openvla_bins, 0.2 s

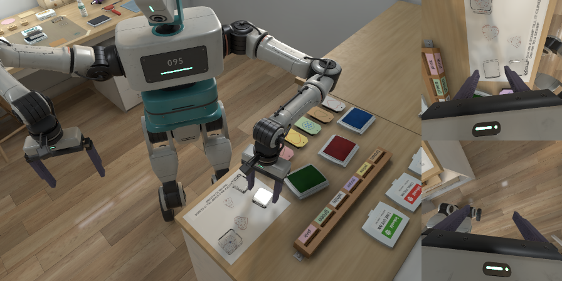R -383 104 862, 8 68 73, -97 21 -10, 128. L 162 158 926, 8 68 73, -80 -39 45, 74. Base. Camera 834, -8 -68 -73

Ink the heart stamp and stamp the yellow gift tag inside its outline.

128 128 128 128 128 128 255 129 134 134 128 128 128 130 128 128 128
